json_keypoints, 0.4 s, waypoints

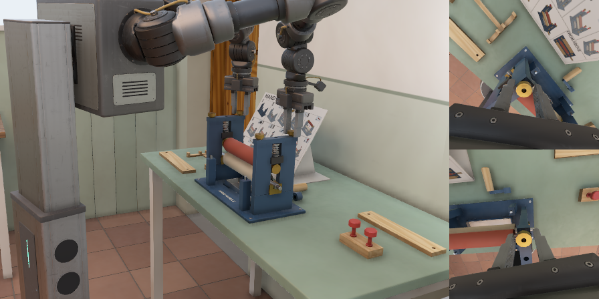R 515 -275 253, 0 1 -100, -11 -99 -1, 34. L 596 36 254, 0 0 -100, 37 -93 0, 34. Base. Camera -563 -1186 582, 64 72 -27, 75 -66 3
{"right": {"points": [515.9, -275.7, 373.2, 518.4, -248.3, 253.3, 512.6, -301.6, 253.0]}, "left": {"points": [596.4, 35.9, 373.8, 606.4, 10.5, 253.8, 586.3, 61.1, 253.8]}, "base": [0.0, 0.0, 0.000]}

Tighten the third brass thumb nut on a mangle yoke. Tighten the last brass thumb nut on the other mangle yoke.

{"right": {"points": [515.4, -276.7, 372.8, 495.8, -257.3, 253.0, 534.7, -294.2, 252.6]}, "left": {"points": [595.7, 36.2, 373.8, 622.0, 29.0, 253.8, 569.6, 43.4, 253.8]}, "base": [0.0, 0.0, 0.001]}
